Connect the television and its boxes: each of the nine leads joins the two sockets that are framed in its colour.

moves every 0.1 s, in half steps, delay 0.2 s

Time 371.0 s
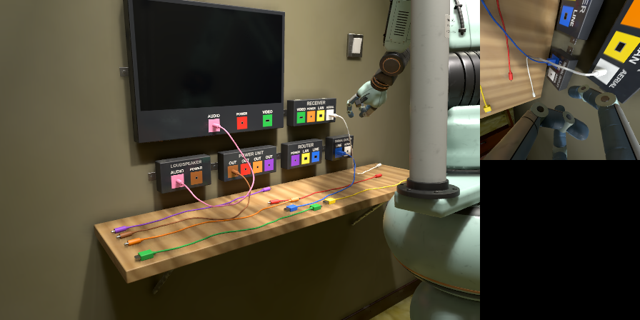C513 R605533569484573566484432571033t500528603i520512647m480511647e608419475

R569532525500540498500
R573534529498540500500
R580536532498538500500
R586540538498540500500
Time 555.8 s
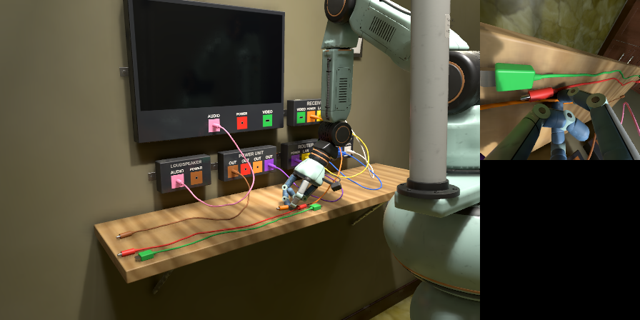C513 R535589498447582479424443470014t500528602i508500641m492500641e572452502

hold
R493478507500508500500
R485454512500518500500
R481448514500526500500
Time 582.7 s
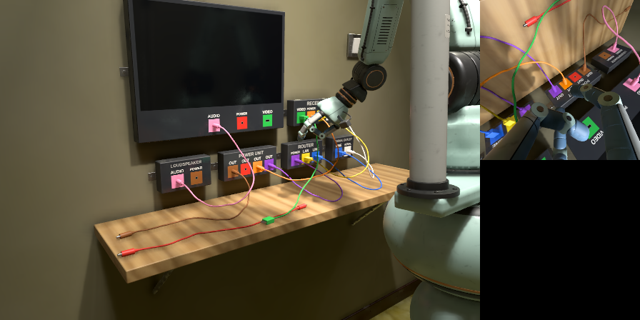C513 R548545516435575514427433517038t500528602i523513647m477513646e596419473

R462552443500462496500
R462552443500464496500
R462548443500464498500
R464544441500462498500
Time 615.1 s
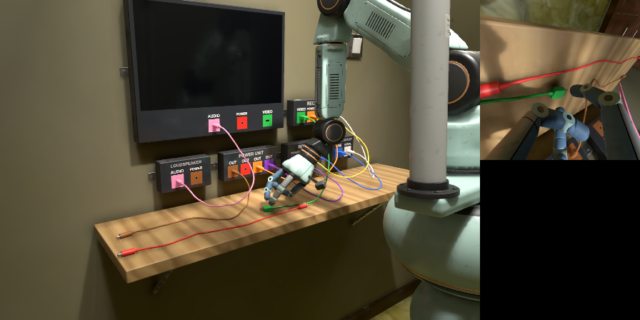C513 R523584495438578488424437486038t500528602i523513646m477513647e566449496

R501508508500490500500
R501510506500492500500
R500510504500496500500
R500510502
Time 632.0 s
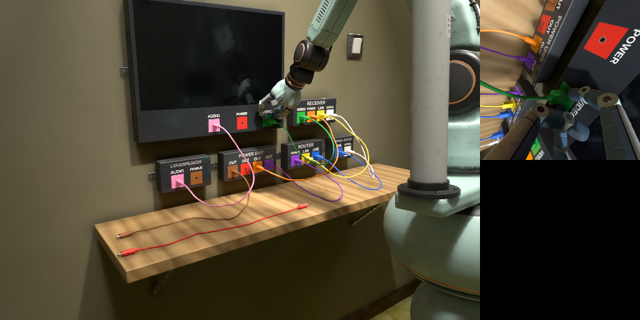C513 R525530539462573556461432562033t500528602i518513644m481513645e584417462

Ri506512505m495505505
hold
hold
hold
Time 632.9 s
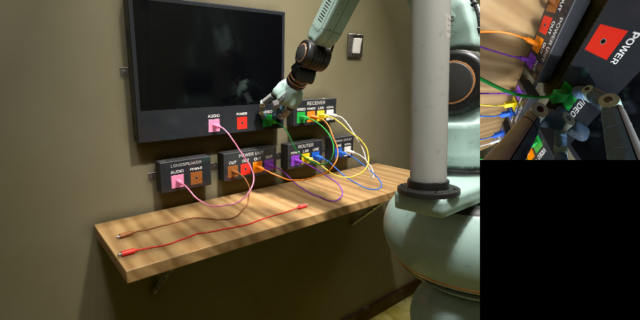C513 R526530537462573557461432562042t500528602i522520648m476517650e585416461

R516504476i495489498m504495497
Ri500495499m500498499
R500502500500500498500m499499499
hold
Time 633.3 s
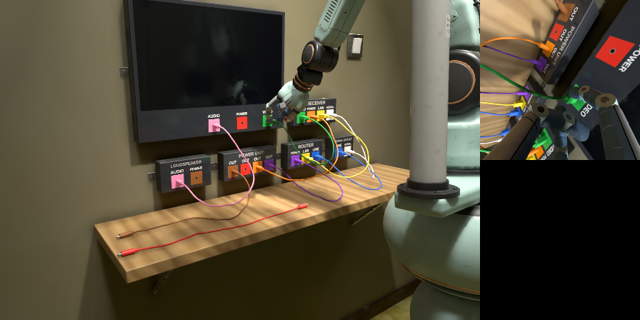C513 R530531532462574556459433562034t500528602i519513647m480513648e587415459

hold
hold
hold
hold
Ri491495500m509494500
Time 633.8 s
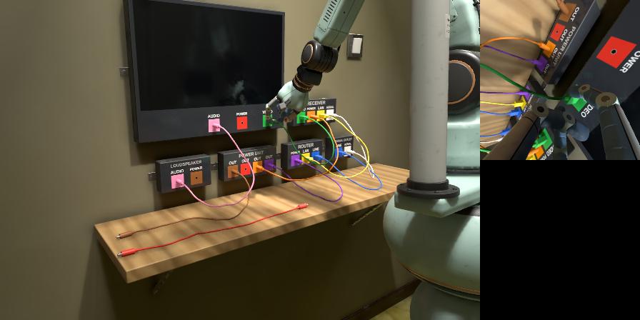C513 R530531532463574556458433562035t500528602i521512647m479512647e586415459

hold
Ri492495499
hold
hold
hold
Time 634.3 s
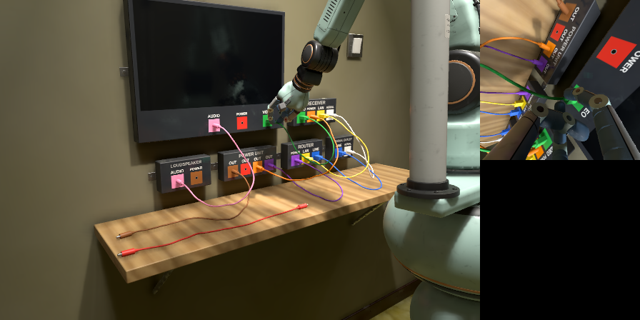C513 R530531532463574556458433562022t500528602i512507647m487507647e586415459

hold
hold
hold
hold
hold
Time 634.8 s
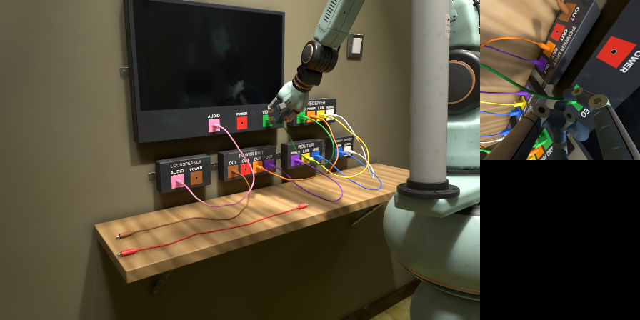C513 R530531532463574556458433562021t500528602i512507647m488507647e586415459

R495500509
R490500517
R486500521
R482496524i500503501m501503500
R481496528i501510503m501510502
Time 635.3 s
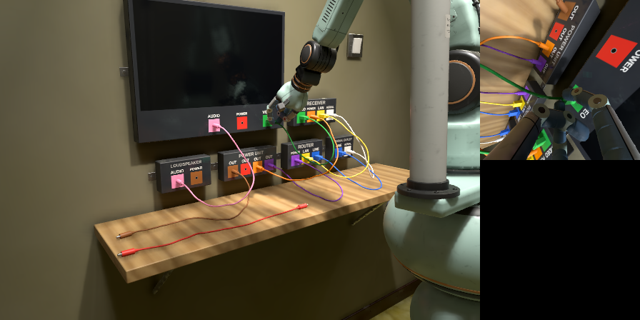C513 R529532533463575555458433562020t500528602i511505646m488505646e586416460

R481496530i501519505m501518503
R484498526i503525506m499523505
R486498523i507527507m494526507
R491498513i510529507m491528507
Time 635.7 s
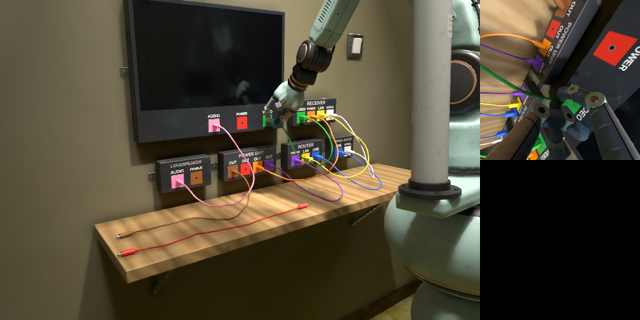C513 R527531536463575555458434562018t500528602i511497644m489497644e584417462

R498498502
R504500496
R505498493
R502498498i499497500m501497500
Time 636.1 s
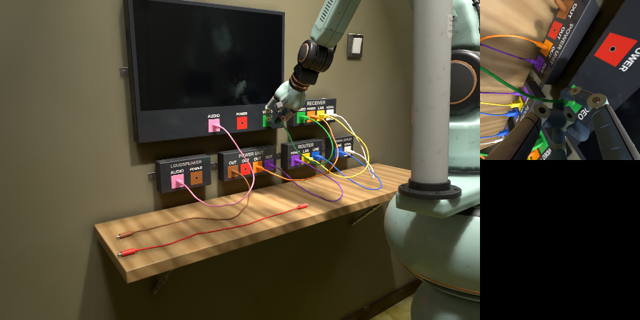C513 R528532534463575555458434562020t500528602i512505646m488505646e585416461

Ri496491498m506484496
Ri490480493m506485496
Ri494490496m503495498
R502498498i499500500m500501500
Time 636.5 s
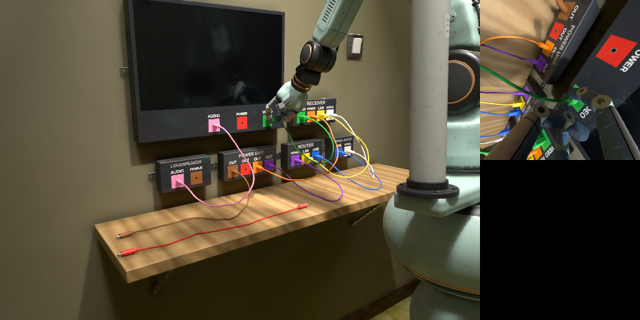C513 R529532533463575555458433562027t500528602i514510648m486511648e586415460

Ri502506502
Rm500501500
Ri502504501
hold
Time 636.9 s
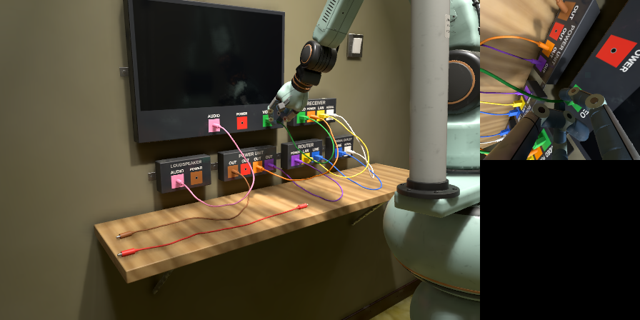C513 R529531533463574556458433562019t500528602i510503646m488506647e586415459

hold
hold
Ri506504500m493504500
Ri508505500m492505500
hold
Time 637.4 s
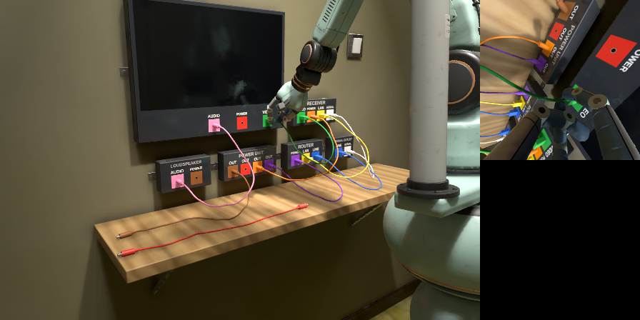C513 R529531533463574556458433562021t500528602i512506647m488507646e586415459

hold
hold
hold
hold
hold
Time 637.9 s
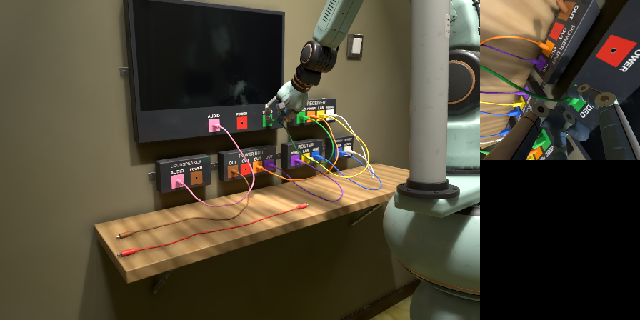C513 R529531533463574556458433562033t500528602i520511647m481511646e586415459

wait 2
R510492481500502500500
R518484460500506500500
R521484446500514500500
R518492442500522500500
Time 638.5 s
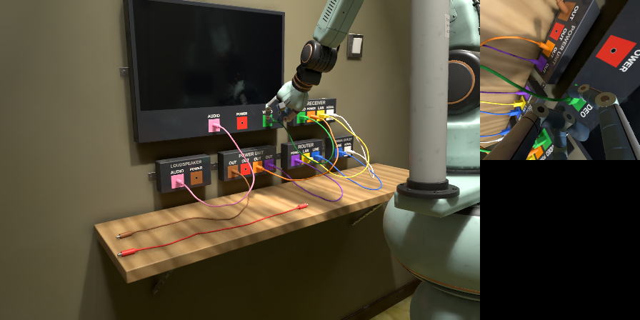C513 R530531532463574556459433562033t500528602i520511647m481511646e587415458

R514500440500528500500
R510504441500532500500
R508510443500536500500
R507516449500536500500
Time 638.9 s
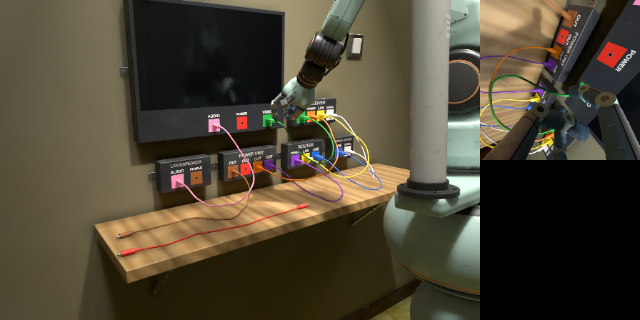C513 R534529519471574561469433567033t500528602i520511647m481511646e591412450

R507520453500536500500
R508524457498536500500
R506528461498534500500
R506532463498536498500
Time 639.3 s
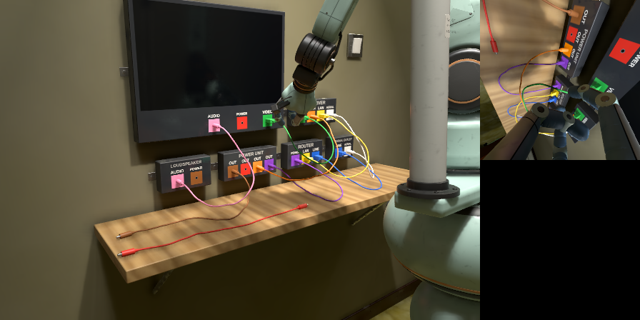C513 R536532508489573567488432573033t500528602i520511647m481511646e586412447

R509538467498536498500
R515546470498536500500
R518554476498534500500
R522560480496534500500
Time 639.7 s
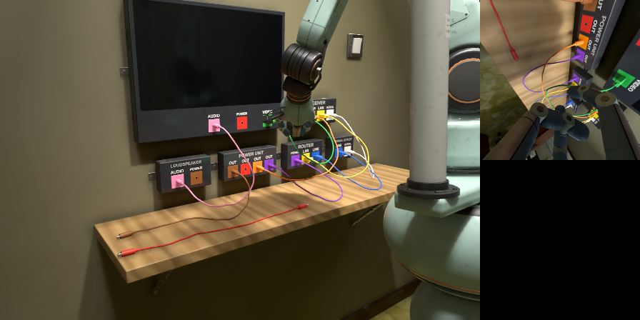C513 R539539500507574566508433574033t500528602i520511647m481511646e574416448

R525570485494536503500
R527576491494534503500
R528580499494534503500
R526584503492534503500
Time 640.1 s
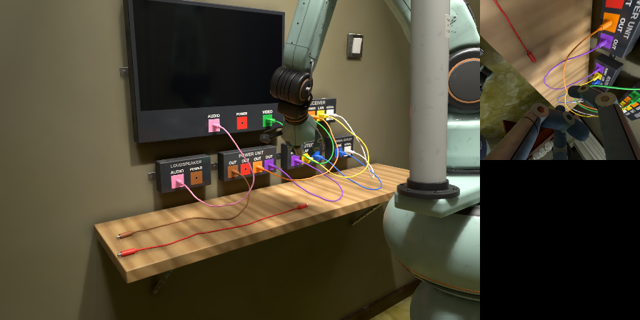C513 R544552495524576560528435571033t500528602i520511647m481511646e560424451

R513574507492534505500
R499562508494534505500
R473542507494534505500
R452530507496532504500
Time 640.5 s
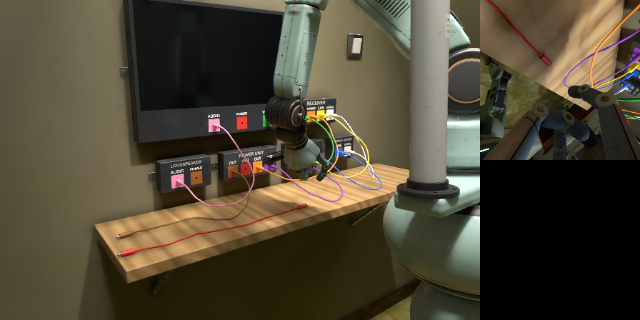C513 R549570495536579549547439564033t500528602i520511647m481511646e548436460

R458532504498520502500
R476538502498510502500
R490526501
hold
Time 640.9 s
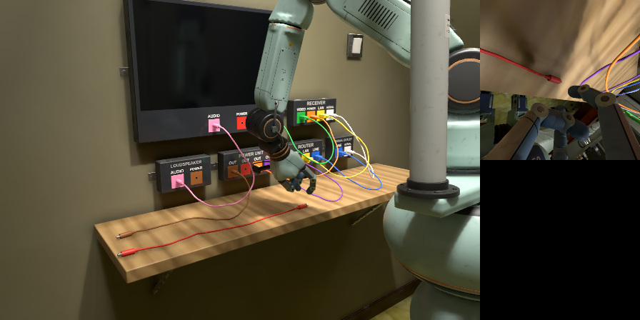C513 R542578496544581537562442553033t500528602i520511647m481511646e541446464

hold
hold
hold
R498504500500502500500
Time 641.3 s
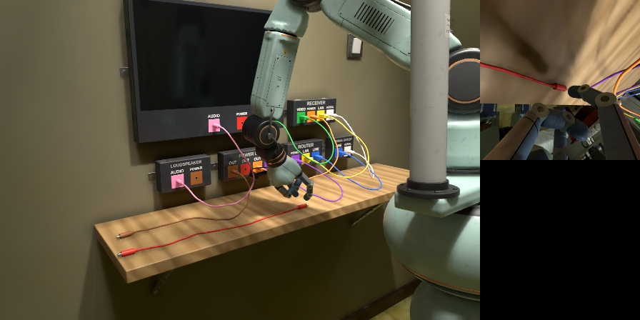C513 R540581496544582536563443552033t500528602i520511647m481511646e540448465

R496510500
R496512500500504500500
R498510500500504500500
R498510502500504500500
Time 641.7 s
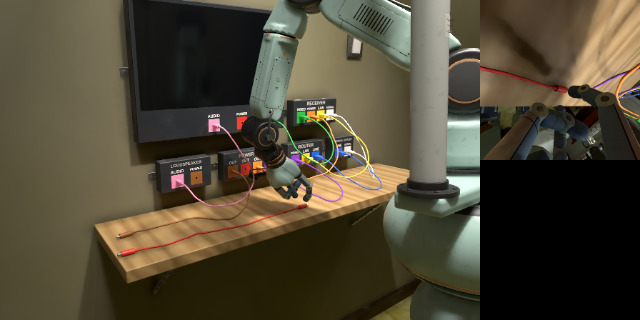C513 R540583496545582536564443551033t500528602i520511647m481511646e539449465

R496512502500504500500
R496512502500504500500
R500510500
R500510500
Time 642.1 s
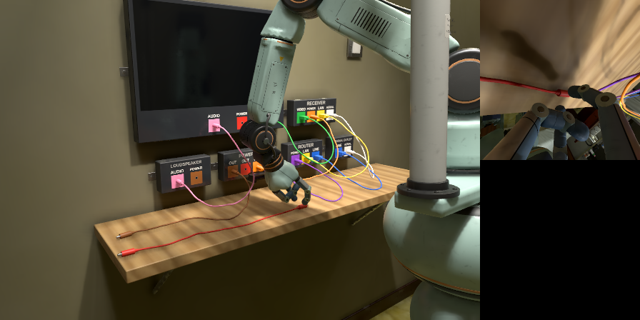C513 R539585496546582534565443549033t500528602i520511647m481511646e538452466

R500510500
R500510500
R500510500
R500512500
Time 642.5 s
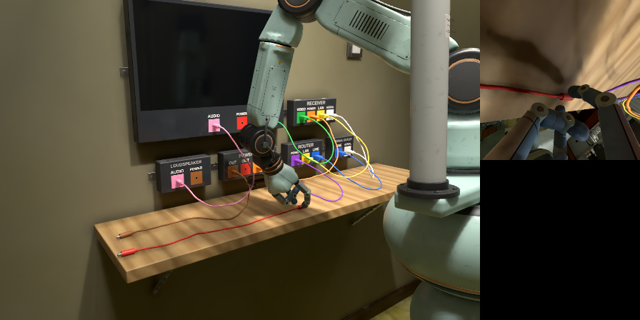C513 R539587496546582534566443549033t500528602i520511647m481511646e537454467

R500512500
R500510500
R500500500
Ri500498500m500498501
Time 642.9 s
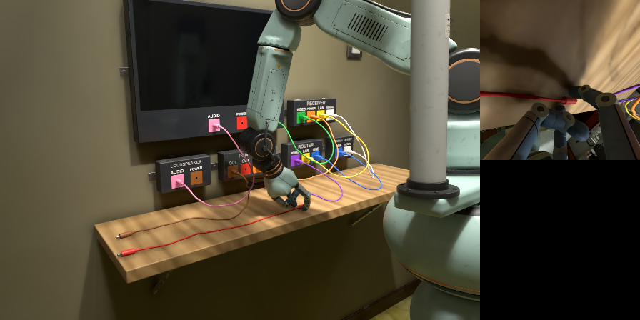C513 R539589496546582534566443549034t500528602i520512647m480512646e535456467

Ri500498500
Rm500499500
Ri500498500m499499500
hold
R500500500m498499499
R500498500
Ri499499499
R500498500i499500499m500501500
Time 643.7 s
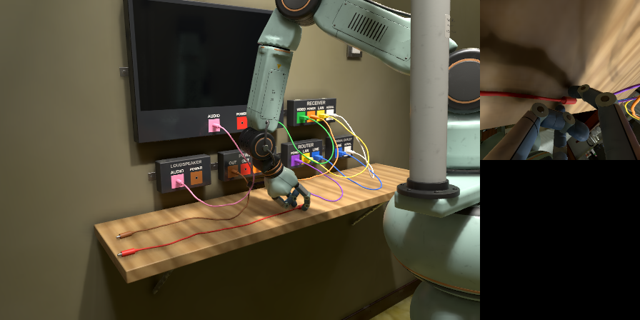C513 R539589496546582534566443549033t500528602i520511647m480511647e536456467

Ri500501500m501501501
hold
hold
Ri495498500m506497500
Ri481490492m518490493
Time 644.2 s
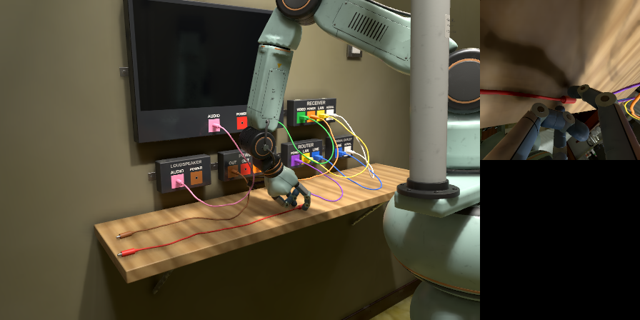C513 R539589496546582534566443549033t500528602i519511646m480511647e536455467

Ri481490491m519489491
Ri482489490m519489489
Ri481491488m520491487
Ri480493487m522492485
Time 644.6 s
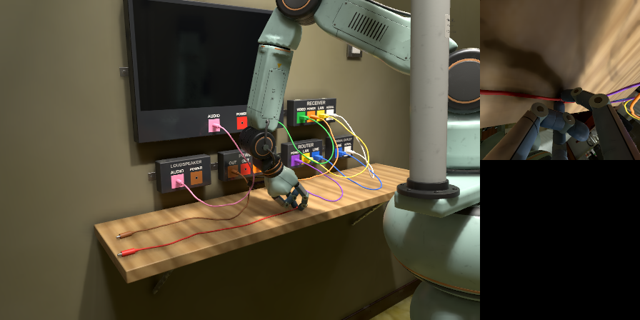C513 R539589496546582534566443549018t500528602i510503643m489504644e536455467

Rm522494485
Rm522495485
hold
Ri483497490m519497488
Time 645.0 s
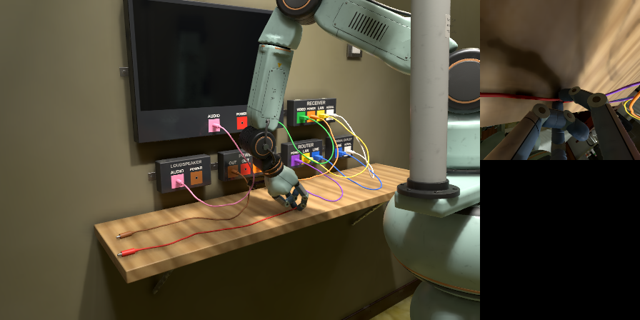C513 R539589496546582534566443549015t500528602i509501643m490501643e536455467

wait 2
R506476503500494500500
R515454505500488500500
R519450506500478500500
R519462508500468500500
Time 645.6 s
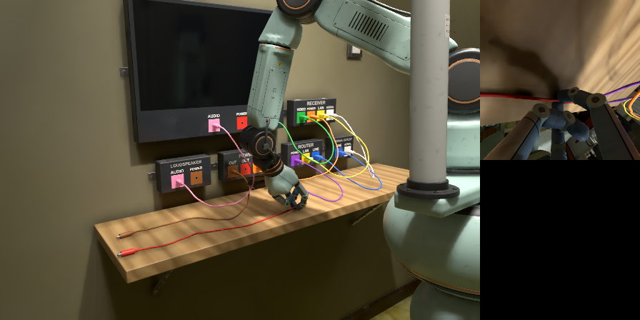C513 R540587497545582535565443550014t500528602i508500641m492500642e537453467

R517474508500464498500
R513482507500464498500
R511486505502464500500
R508490503502464500500
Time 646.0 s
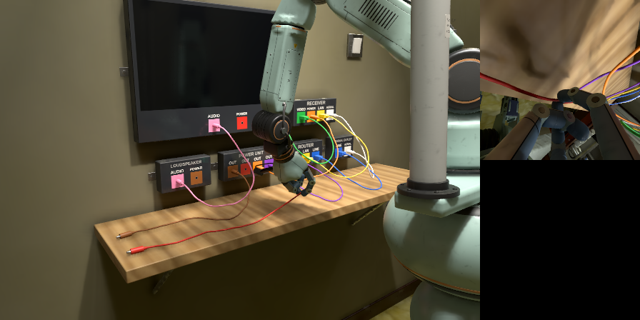C513 R543578499537582544553443563014t500528602i508499641m492500641e543444464

R504492504500462500500
R500492502500464500500
R498490500500464500500
R494490501502464500500
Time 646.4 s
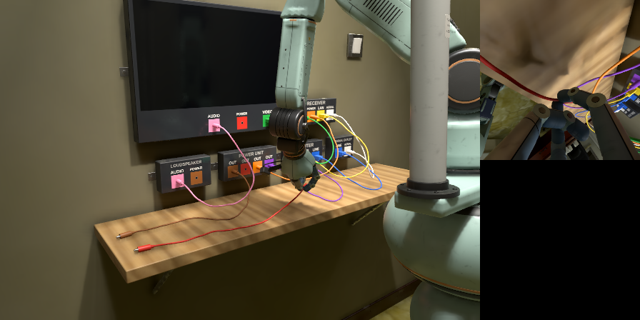C513 R545576500523582553533442575014t500528602i508499641m492500641e546440463

R490490501502464500500
R486490501500464500500
R482490502500464500500
R478492500500464500500
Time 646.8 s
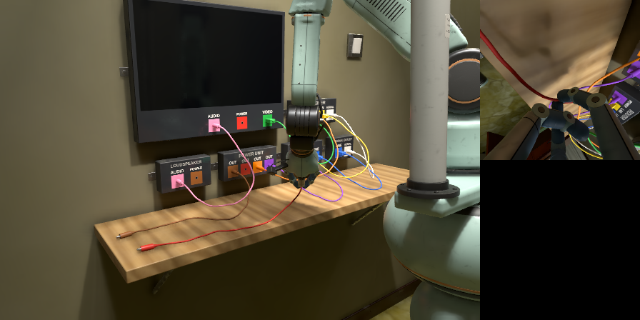C513 R543574500508581558511442580014t500528602i508499641m492500641e549437463

R472492501500462500500
R468490505500464500500
R463490510500464500500
R457492514500464502500
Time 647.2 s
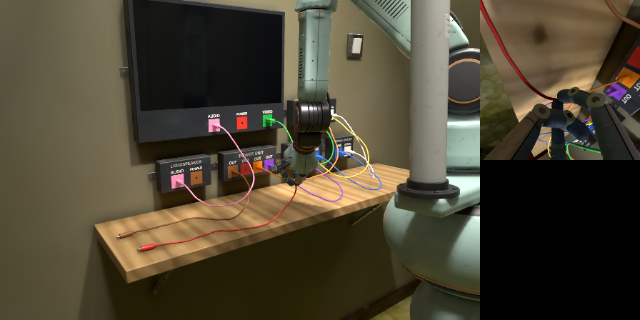C513 R537572500492581558488442580014t500528602i508499641m492500641e552435463

R448494525500464502500
R439496536500464500500
R433498553500470500500
R432498567500478500500
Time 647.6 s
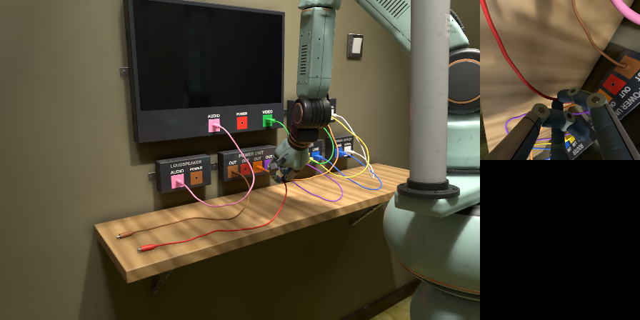C513 R528570503476581554467441574014t500528602i508499641m492500641e555434466

R446498562500488502500
R464498546500496502500
R482500524
R495500507
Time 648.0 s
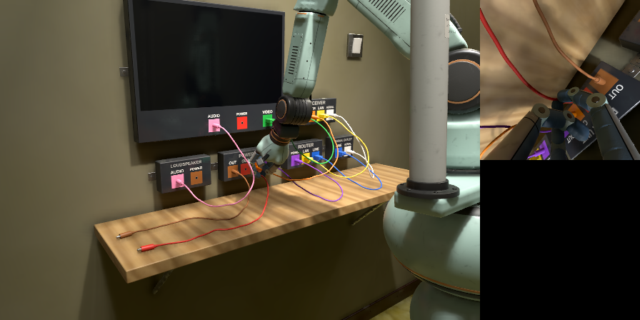C513 R514569516468581549455441567014t500528602i508499641m492500641e556436472

hold
hold
R498500502
R498502504
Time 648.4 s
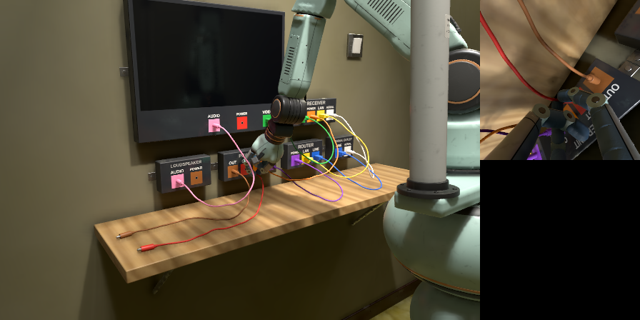C513 R511569519467581549455441567014t500528602i508499641m492500641e556437473

R499502506
R497502508
R497502508
R497502506
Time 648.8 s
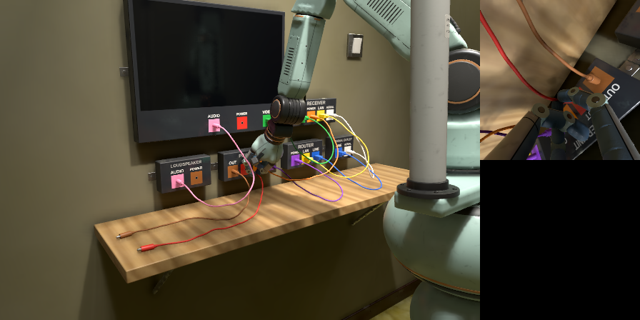C513 R511570520467581549455441567014t500528602i508499641m492500641e556437474

R497500506
R497500506
R497500506
R500500500
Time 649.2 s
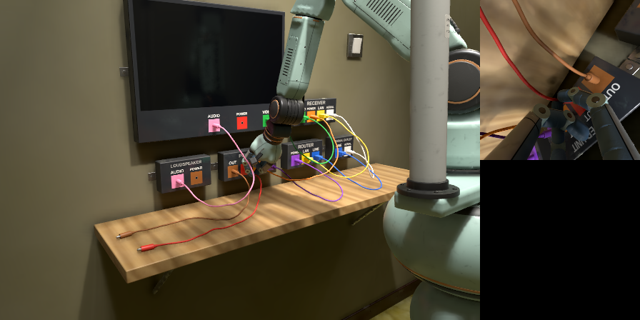C513 R510570522467581549455441567014t500528602i508499641m492500641e555438475

hold
hold
hold
hold
